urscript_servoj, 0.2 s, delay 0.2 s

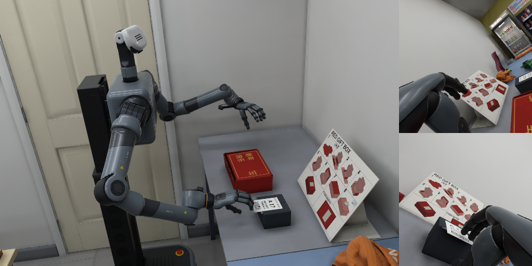R joints -25 56 -27 104 -88 -36 146, 458 -311 857, 69 3 -73, 72 -16 68, 46, tips 17 15 124, 26 78 125, 6 78 125, -15 78 121. L joints 13 33 -1 101 95 -59 -53, 601 169 1001, 29 -58 -76, -41 64 -65, 89, tips 17 6 124, 28 -99 125, 6 -100 125, -17 -100 121. Torso joints 715. Base. Camera 257 -1491 1770, 4 90 -43, 99 -8 -8
servoj([-0.4354, 0.9860, -0.4657, 1.8134, -1.5416, -0.6282, 2.5479]) # right
rq_move(132) # right
set_thumb([0.017, 0.015, 0.124]) # right
set_index([0.026, 0.078, 0.125]) # right
set_middle([0.006, 0.078, 0.125]) # right
set_ring([-0.015, 0.078, 0.121]) # right
servoj([0.2297, 0.5820, -0.0181, 1.7637, 1.6656, -1.0230, -0.9178]) # left
rq_move(17) # left
set_thumb([0.017, 0.006, 0.124]) # left
set_index([0.028, -0.099, 0.125]) # left
set_middle([0.006, -0.100, 0.125]) # left
set_ring([-0.017, -0.100, 0.121]) # left
set_torso([0.715])
set_base([0.000, 0.000, 0.0000])

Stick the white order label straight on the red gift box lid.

servoj([-0.3511, 0.9449, -0.4635, 1.7680, -1.4856, -0.5766, 2.4856]) # right
set_middle([0.006, 0.078, 0.124]) # right
set_ring([-0.016, 0.078, 0.121]) # right
rq_move(18) # left
set_thumb([0.016, 0.007, 0.124]) # left
set_index([0.029, -0.099, 0.125]) # left
set_ring([-0.018, -0.100, 0.121]) # left
set_base([0.000, 0.000, -0.0003])
